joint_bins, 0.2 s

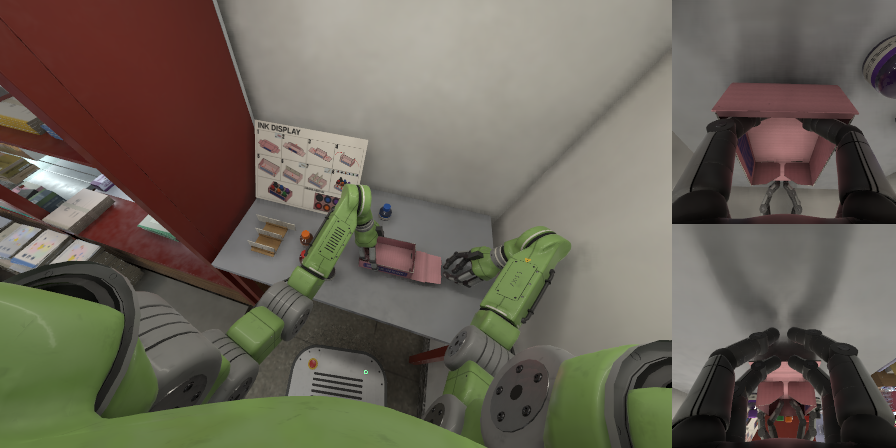R joints 35 -18 67 54 144 148 -79, 431 -324 35, 7 42 -90, -99 15 0, 7, tips 18 -12 147, 18 12 147, -18 12 147, -18 -11 147. L joints -25 0 45 66 150 132 -26, 468 -71 44, -5 -32 -95, 99 -14 0, 14, tips 18 14 146, 18 -15 147, -18 -60 146, -18 61 146. Torso joints 684. Base. Camera 104 8 720, 56 8 -82, 13 -99 0

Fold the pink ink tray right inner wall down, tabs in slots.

128 128 128 128 128 128 128 15 128 128 128 128 128 128 128 128 128 128 128 128 128 128 128 128 128 128 128 26 128 128 128 128 128 128 128 129 128 128 127 128 128 128 128 128
